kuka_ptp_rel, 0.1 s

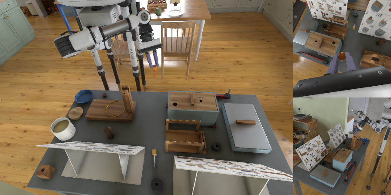R joints 7 113 -68 124 -89 95 89, 496 367 359, 44 25 -86, 51 -86 1, 22. Torso joints 674. Base. Camera 1161 455 848, -66 -15 -74, -13 99 -8

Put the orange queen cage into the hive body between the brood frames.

PTP_REL {A1 -4.86, A2 -0.29, A3 -1.95, A4 -3.14, A5 -1.50, A6 0.82, A7 0.97}
GRIP(14.6)
